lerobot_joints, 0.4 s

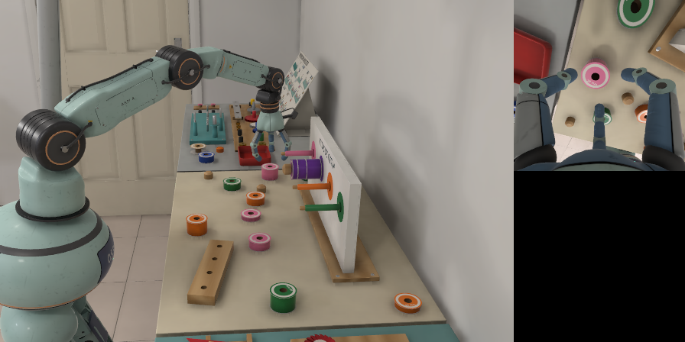R joints -39 62 44 -4 66 137, 543 448 88, 6 5 -100, -11 -99 -5, 74, tips 0 -45 147, 39 22 147, -39 23 146. Torso joints 306. Base. Camera 349 -1236 729, 8 92 -38, 100 -8 1
{"j1.pos": -39.1, "j2.pos": 61.9, "j3.pos": 43.8, "j4.pos": -3.9, "j5.pos": 65.8, "j6.pos": 136.6, "grip.pos": 52, "thumb_x.pos": 0.0, "thumb_y.pos": -44.6, "thumb_z.pos": 146.8, "index_x.pos": 38.6, "index_y.pos": 22.2, "index_z.pos": 146.7, "middle_x.pos": -39.2, "middle_y.pos": 22.9, "middle_z.pos": 146.4, "t1.pos": 306.2, "forward.pos": 0.0, "left.pos": 0.0, "turn_left.pos": 0.0}

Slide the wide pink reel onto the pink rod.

{"j1.pos": -40.3, "j2.pos": 66.3, "j3.pos": 37.4, "j4.pos": -6.0, "j5.pos": 69.9, "j6.pos": 132.1, "grip.pos": 52, "thumb_x.pos": 0.0, "thumb_y.pos": -44.2, "thumb_z.pos": 146.7, "index_x.pos": 38.9, "index_y.pos": 22.3, "index_z.pos": 146.8, "middle_x.pos": -39.4, "middle_y.pos": 22.8, "middle_z.pos": 146.3, "t1.pos": 306.2, "forward.pos": -0.1, "left.pos": 0.0, "turn_left.pos": 0.0}
